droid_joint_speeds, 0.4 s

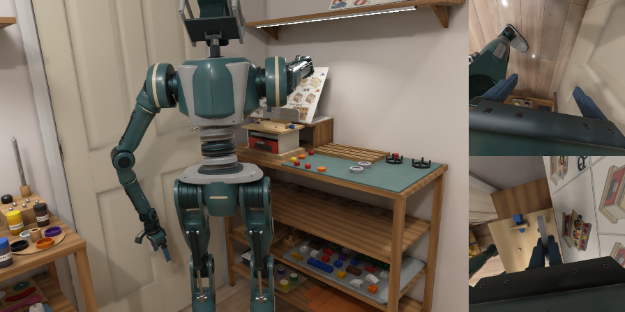R joints 97 22 -105 50 -72 74 -23, 648 -177 1070, 14 17 -98, 75 -66 -1, 8. L joints -10 35 -54 53 -131 11 148, 130 327 514, 14 -14 -98, 72 70 0, 110. Torso joints 490. Base. Camera -1325 -215 1387, 95 12 -28, 11 -99 -6

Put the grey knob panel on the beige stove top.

[-0.01, -0.01, 0.00, -0.04, 0.00, 0.00, -0.02, 1.00, 0.00, 0.00, 0.00, 0.00, 0.00, 0.00, 0.00, 0.00, 0.000, 0.000, 0.000, 0.000]
